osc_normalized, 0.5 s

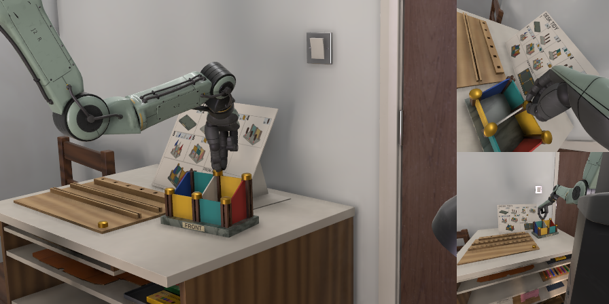R 529 363 148, -1 -1 -100, 17 99 -1, 4, tips 20 46 147, 30 68 149, 8 70 149, -13 48 75. Base. Camera 451 -1491 581, 6 98 -21, 100 -6 -4

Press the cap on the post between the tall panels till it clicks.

[0.002, -0.002, -0.127, 0.000, 0.000, 0.000, 0.93, -0.002, -0.014, 0.005, -0.005, 0.008, 0.001, 0.000, 0.000, 0.000, 0.000, 0.012, -0.011, 0.000, 0.000, 0.000]
